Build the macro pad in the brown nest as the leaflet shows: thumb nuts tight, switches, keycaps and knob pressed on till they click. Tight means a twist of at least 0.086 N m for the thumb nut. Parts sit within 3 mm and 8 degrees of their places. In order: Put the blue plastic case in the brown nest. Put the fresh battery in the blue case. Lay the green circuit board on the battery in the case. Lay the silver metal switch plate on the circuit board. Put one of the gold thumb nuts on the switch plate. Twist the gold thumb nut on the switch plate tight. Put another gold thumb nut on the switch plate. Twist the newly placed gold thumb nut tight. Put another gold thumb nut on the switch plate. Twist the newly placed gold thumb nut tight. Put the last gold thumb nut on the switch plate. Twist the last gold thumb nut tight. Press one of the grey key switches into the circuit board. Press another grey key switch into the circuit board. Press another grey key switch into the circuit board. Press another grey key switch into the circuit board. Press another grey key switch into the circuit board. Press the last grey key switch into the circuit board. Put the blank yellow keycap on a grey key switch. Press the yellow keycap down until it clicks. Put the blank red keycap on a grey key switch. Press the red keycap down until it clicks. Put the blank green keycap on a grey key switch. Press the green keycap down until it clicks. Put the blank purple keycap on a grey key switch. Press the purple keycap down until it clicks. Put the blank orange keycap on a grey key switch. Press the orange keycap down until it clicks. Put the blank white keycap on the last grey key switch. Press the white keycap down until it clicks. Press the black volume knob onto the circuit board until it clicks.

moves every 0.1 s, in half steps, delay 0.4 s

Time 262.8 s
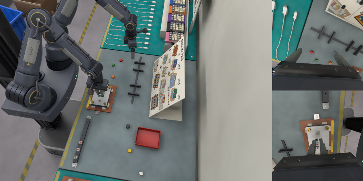C559 R453762402500600500401500516013e402650427 L498752479500600500518500402109e440640485

R465498401e537480432
R465500401
R468500402
R467500405
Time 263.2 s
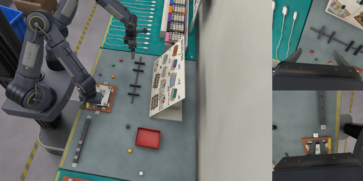C559 R446762381500600500401500516013e408644415 L498752479500600500518500402109e440641485

R466500403
R469506408
R472512415
R482524447
